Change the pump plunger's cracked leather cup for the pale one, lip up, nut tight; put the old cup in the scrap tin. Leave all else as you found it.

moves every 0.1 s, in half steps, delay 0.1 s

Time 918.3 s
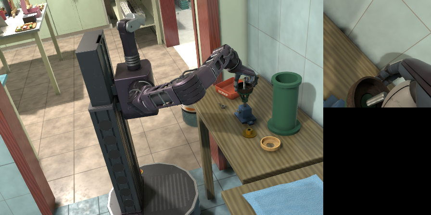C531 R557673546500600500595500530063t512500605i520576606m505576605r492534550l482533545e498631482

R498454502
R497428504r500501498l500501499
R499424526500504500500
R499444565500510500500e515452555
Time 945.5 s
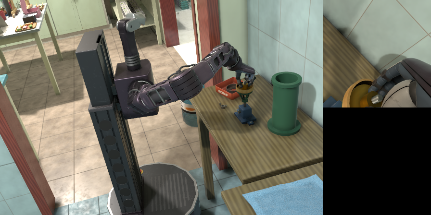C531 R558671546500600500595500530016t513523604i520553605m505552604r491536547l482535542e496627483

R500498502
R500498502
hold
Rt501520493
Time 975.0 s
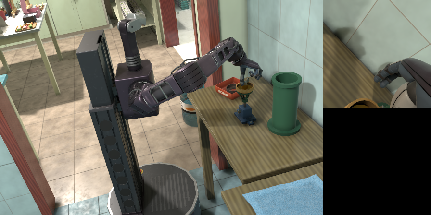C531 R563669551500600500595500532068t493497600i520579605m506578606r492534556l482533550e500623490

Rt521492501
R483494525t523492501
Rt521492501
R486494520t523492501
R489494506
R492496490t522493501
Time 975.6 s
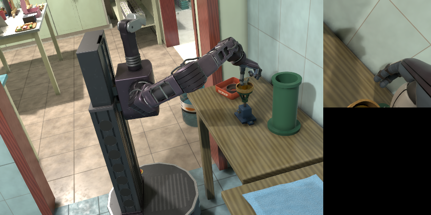C531 R563669552500600501594500533069t492497600i520579605m506578606r492534556l482533550e500623490

R496496477t522492500e486500485
R499496469t517492499
R500494476t513491498
R501490484
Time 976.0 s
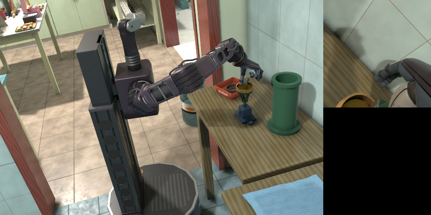C531 R563668548500600500595500532069t507497602i520579605m506578606r492534556l482533550e498624487

R503482492t503502502
R500470498t499508504
R493448503t499509504
R485432505t501506502
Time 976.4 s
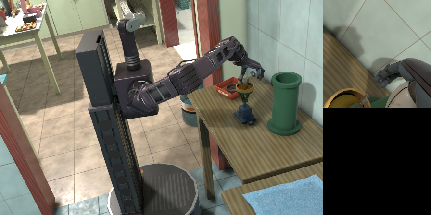C531 R563665545500600500595500530073t514493603i520579605m506578606r492534556l482533550e497624487

R479428506t500504501
R475434506e481472507
R477444506t499501500e481474507
R479454504
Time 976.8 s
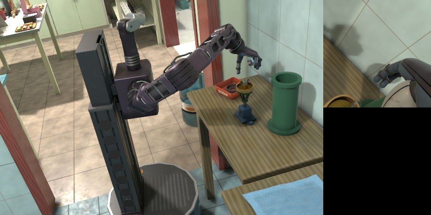C531 R560652546500600500596500530066t513500605i520579605m506578606r492534556l482533550e494619488

R485466503
R489476502
hold
hold
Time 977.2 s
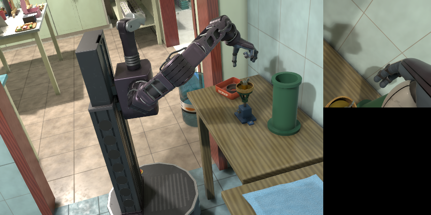C531 R557644546500600500596500530066t513500605i520579605m506578606r492534556l482533550e492616489

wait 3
R498498500
hold
hold
R498500502
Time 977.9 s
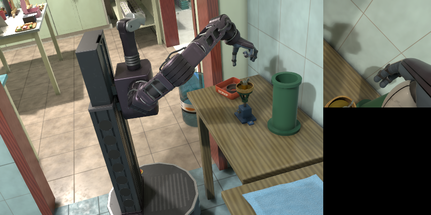C531 R557644546500600500596500530066t513500605i520579605m506578606r492534556l482533550e491616489

hold
hold
hold
hold
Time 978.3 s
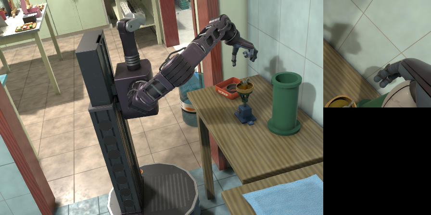C531 R556644546500600500596500530066t513500605i520579605m506578606r492534556l482533550e491616489

hold
hold
hold
hold
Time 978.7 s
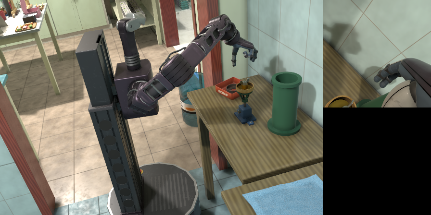C531 R556644546500600500596500530066t513500605i520579605m506578606r492534556l482533550e491616489

done
